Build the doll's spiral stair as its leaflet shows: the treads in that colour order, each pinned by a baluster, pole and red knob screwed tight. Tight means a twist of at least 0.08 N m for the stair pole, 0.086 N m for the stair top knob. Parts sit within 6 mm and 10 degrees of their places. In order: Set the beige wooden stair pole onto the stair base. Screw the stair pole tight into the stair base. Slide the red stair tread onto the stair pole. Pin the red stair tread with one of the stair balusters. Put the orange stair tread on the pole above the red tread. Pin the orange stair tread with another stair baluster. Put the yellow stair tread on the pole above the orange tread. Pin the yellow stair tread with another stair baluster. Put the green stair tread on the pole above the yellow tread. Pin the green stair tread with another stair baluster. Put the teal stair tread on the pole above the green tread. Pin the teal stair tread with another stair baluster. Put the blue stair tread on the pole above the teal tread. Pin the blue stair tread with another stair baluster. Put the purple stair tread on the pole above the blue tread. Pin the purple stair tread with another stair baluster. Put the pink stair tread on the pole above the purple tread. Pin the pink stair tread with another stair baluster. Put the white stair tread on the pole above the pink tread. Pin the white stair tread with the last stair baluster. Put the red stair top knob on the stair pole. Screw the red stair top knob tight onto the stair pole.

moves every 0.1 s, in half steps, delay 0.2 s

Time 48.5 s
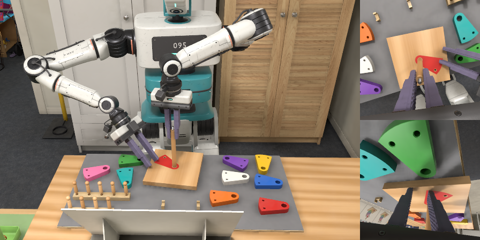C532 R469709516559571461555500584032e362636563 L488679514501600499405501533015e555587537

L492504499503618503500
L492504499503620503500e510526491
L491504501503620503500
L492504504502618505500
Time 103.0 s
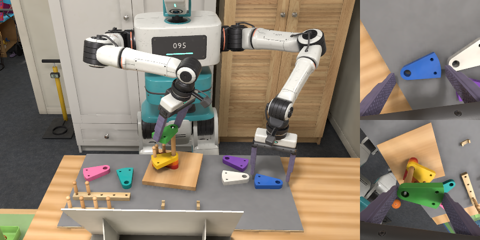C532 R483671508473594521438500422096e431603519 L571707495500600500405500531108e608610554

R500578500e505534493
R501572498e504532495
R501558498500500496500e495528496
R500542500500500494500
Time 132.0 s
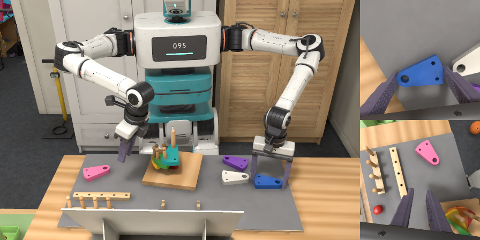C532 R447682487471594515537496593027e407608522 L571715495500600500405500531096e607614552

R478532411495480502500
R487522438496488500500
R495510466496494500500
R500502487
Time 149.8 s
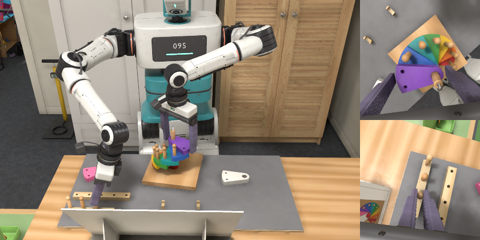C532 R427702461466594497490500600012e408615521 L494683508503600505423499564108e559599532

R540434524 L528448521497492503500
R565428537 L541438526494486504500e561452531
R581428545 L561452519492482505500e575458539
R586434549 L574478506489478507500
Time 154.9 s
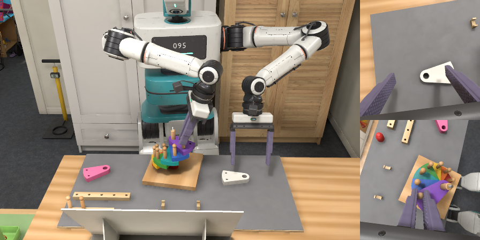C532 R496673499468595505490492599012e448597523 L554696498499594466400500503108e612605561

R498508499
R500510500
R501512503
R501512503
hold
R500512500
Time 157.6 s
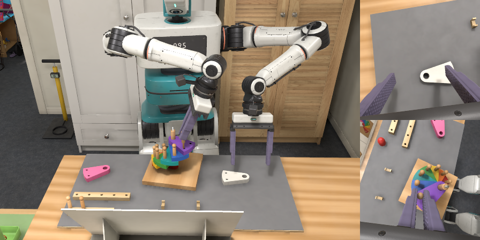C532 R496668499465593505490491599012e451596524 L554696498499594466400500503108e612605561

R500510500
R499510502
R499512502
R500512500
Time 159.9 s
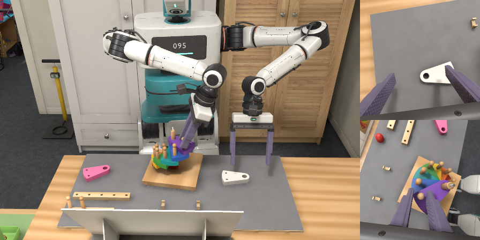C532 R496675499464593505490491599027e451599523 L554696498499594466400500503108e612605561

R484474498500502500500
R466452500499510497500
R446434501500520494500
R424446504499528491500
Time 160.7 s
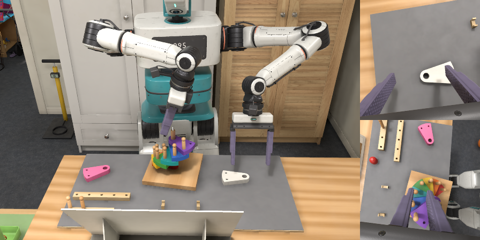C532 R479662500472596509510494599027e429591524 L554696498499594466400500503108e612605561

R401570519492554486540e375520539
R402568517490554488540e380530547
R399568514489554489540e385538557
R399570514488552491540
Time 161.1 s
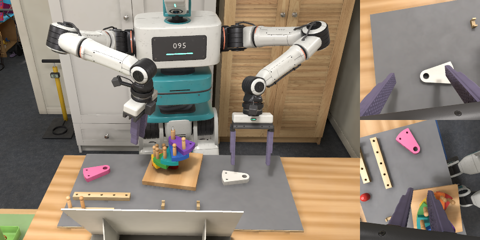C532 R456675504487598512548496588042e399594530 L554696498499594466400500503108e612605561

R399570514488550493526
R403572513489544496500
R410574511491536497500e431560570
R433566509494526500500e453552553 L500500500
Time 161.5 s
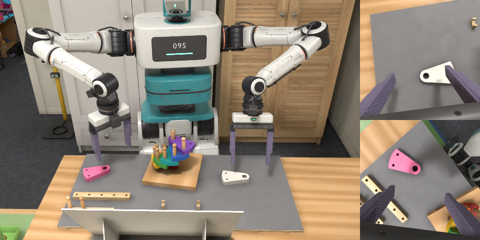C532 R434691507498600506579498562108e375604544 L554696498499594466400500503108e612605561

R462554505496514500500
R485534501497506501500
R494514500
hold
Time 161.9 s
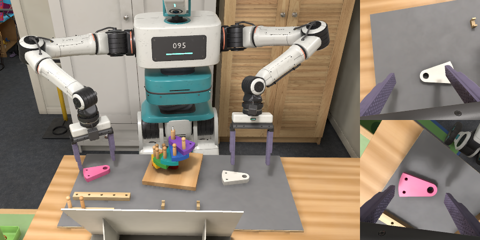C532 R419705509501600501590499544108e365614556 L554696498499594466400500503108e612605561

hold
hold
hold
R500512500
R499524502500502500500
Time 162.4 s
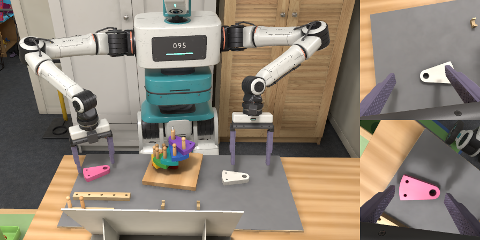C532 R418707509500600500590500543108e364615556 L554696498499594466400500503108e612605561

R499530502
R497530501
R500524500
R500514500500500500460
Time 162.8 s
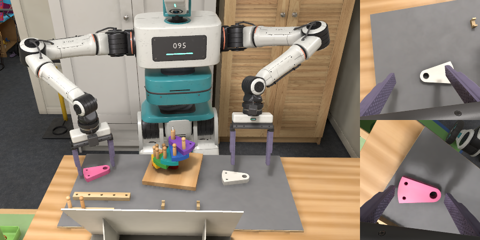C532 R418711509500600500590500543108e365616555 L554696498499594466400500503108e612605561

R500506500500500500460
R500502500500500500460
R500500500500500500460
R500496500500500500490
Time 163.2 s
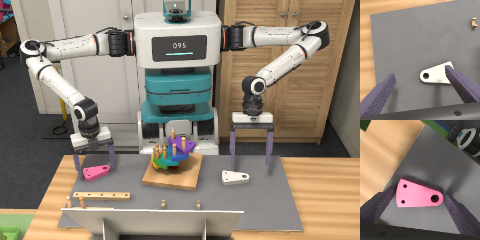C532 R418715509500600500591500542100e365617554 L554696498499594466400500503108e612605561

R502478501500498500490
R504452500500494500490
R515422499500482500500
R532400501500466500500
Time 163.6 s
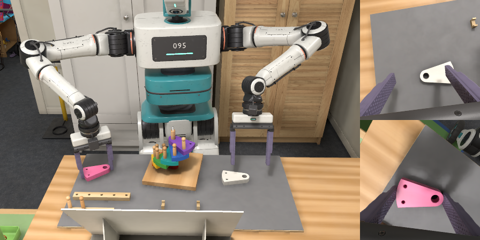C532 R418713509500600500590500543096e365617554 L554696498499594466400500503108e612605561

R554396503500446500500
R578404503502428501500e532454461
R593422503502414501500e548450445
R599438503502408501500e562458438
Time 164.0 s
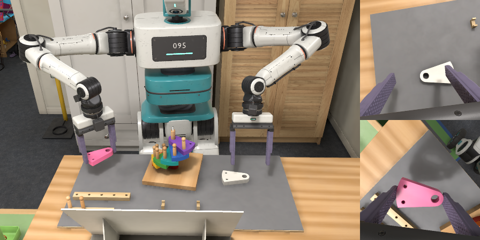C532 R425693510500600499576500565096e366612554 L554696498499594466400500503108e612605561

R597446504503404499500e564464443
R595450503501404498500e566466450
R593450503499404497500e571470454
R595450503501404498500e572476456
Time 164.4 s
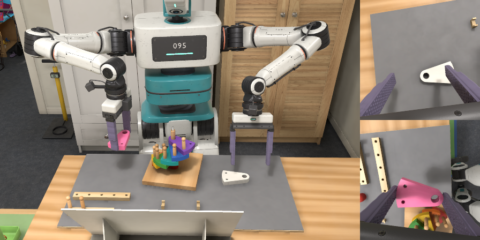C532 R446678510499600501517499599096e379602541 L554696498499594466400500503108e612605561

R596450501501404498500e577478458
R597450502500404500500e585480461
R603450504500404500500e594482465
R607454504501410498500e597488470
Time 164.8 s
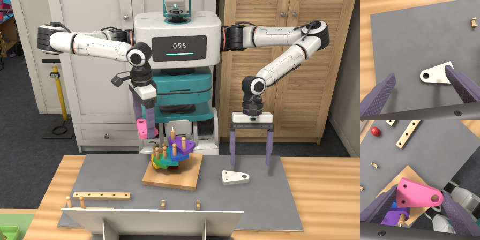C532 R467667511500600501445499584096e395595531 L554696498499594466400500503108e612605561

R595476503499428497500e586496476
R576504503499448497500e568506483
R544528502499468497500
R515540499498484499500
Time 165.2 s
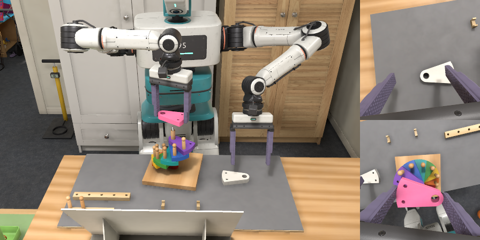C532 R490658512499600501405499533096e416593524 L554696498499594466400500503108e612605561

R503528499
R500510500
hold
hold
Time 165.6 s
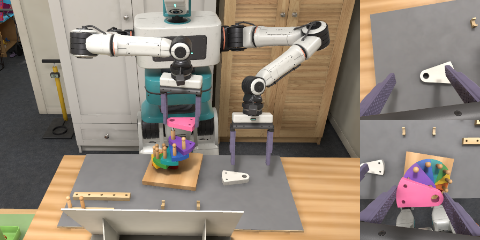C532 R496664512499600500401500517096e421596522 L554696498499594466400500503108e612605561

R500500500502498501500
R504502501
R504510501
R502518501
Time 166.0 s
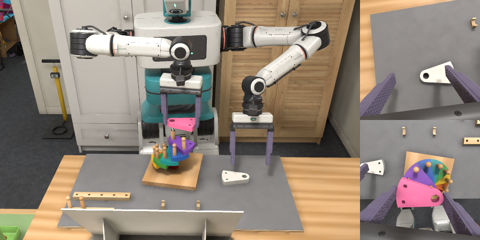C532 R495664512499600500401499517096e421596522 L554696498499594466400500503108e612605561

R500524500
R498528499
R500532500
R500534500501500498500
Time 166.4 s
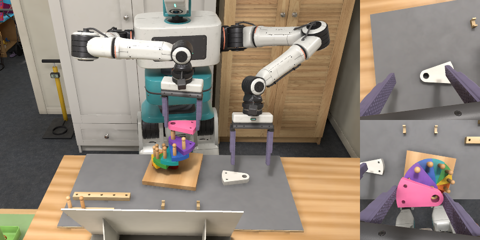C532 R496668512499600501401499516096e422598521 L554696498499594466400500503108e612605561

R500536500505500498500
R500532500511500498500
R500520500
R501506498502500501500
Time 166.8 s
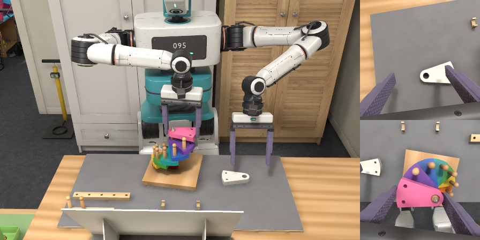C532 R496675512500600502401500516096e422602520 L554696498499594466400500503108e612605561

hold
hold
R501500498500500500512
hold
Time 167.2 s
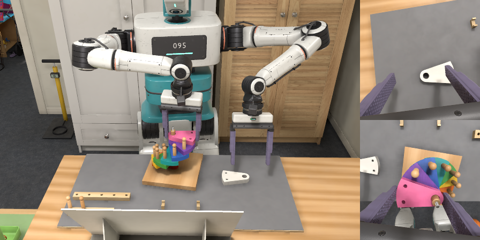C532 R496678512500600506401499516096e422605520 L554696498499594466400500503108e612605561

hold
hold
R501496498
R497480490
R492464476498500499500
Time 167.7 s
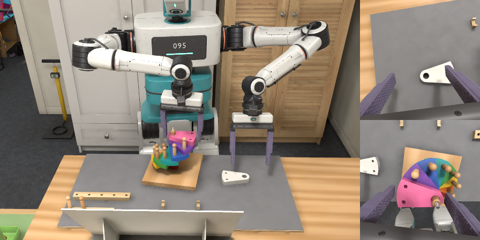C532 R496678512500600506401499516108e422605519 L554696498499594466400500503108e612605561

R478456449496506500500
R461458426493510502500
R444482411489514502500e469490508
R427508404486518503500e463498508
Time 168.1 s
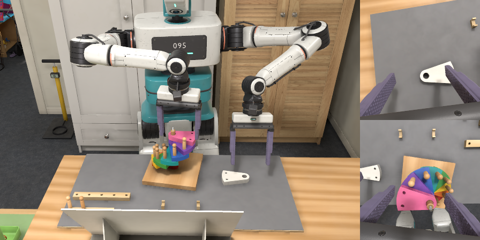C532 R493670504500600504402499519108e421602520 L554696498499594466400500503108e612605561

R419526404485520505500e459506508
R415536407483520504460
R409540417483520506460
R401540429482522508460
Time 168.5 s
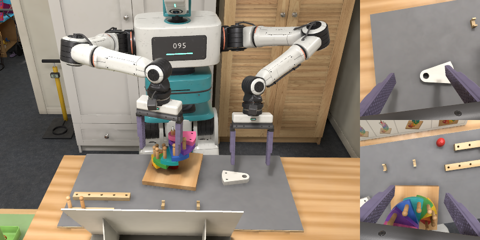C532 R476672483497600494405499532108e413602522 L554696498499594466400500503108e612605561

R392540441482522508460
R385538453484522509460
R383538465486520508460
R382536473486520508500
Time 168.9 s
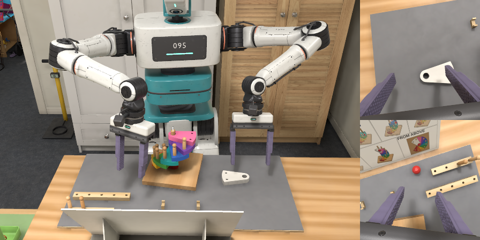C532 R453681468490598483412499548068e403606524 L554696498499594466400500503108e612605561

R384534478488518508500
R392532481489514507500e453510527
R416526486492510505500
R444516490496506505500
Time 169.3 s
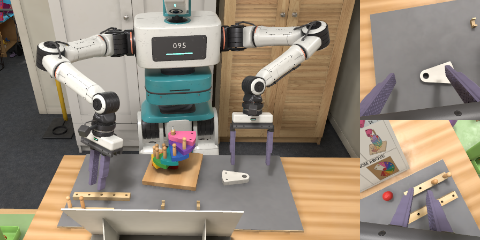C532 R428689462481595476420499560028e390610530 L554696498499594466400500503108e612605561

R472508496
hold
hold
hold
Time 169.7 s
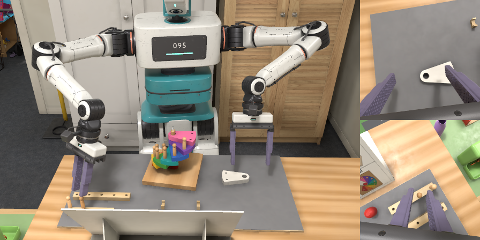C532 R417693460478594474422499563028e385611534 L554696498499594466400500503108e612605561

hold
hold
R503500499
hold
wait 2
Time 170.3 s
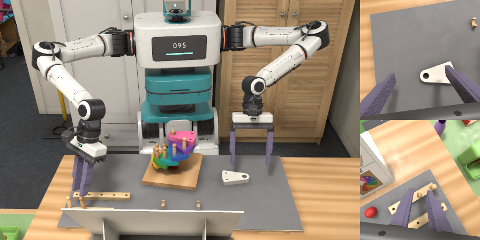C532 R417693460478594474422499563028e385611533 L554696498499594466400500503108e612605561

R499510502
R497522501
R497534501
R498538499
R500534500
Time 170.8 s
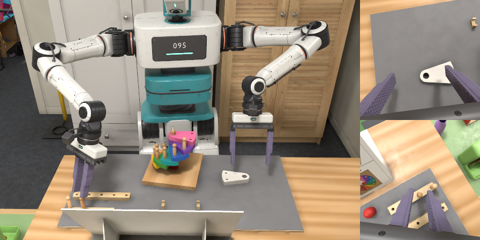C532 R417695461478594474422499563028e385612533 L554696498499594466400500503108e612605561

R500526500
R500518500
R500512500498500499472
hold
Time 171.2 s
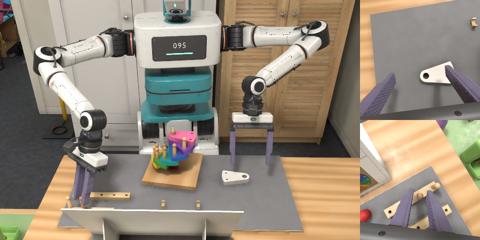C532 R417702461478594474422499563028e385616532 L554696498499594466400500503108e612605561

hold
hold
hold
hold
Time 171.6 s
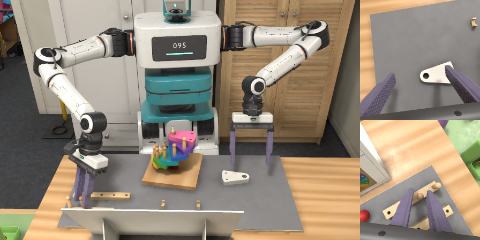C532 R417704461478594474422500563028e385616532 L554696498499594466400500503108e612605561

R500498500
R500484500
R500466500
R503448503
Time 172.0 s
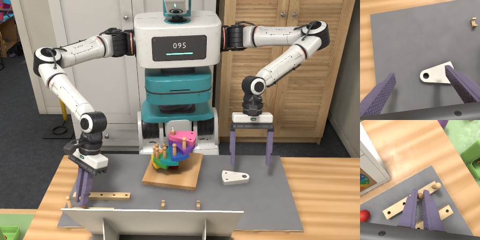C532 R417703461478594474422500563012e385616532 L554696498499594466400500503108e612605561

R511436511
R531426531
R550424550e501456509
R565436567
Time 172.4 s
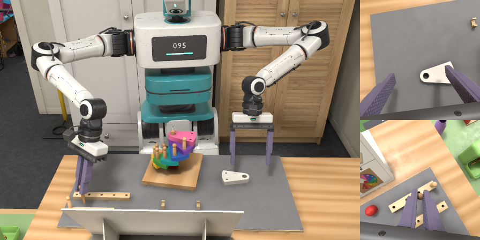C532 R419691462478594473422500563012e384612534 L554696498499594466400500503108e612605561

R576450577
R581460581
R583464580
R589464576
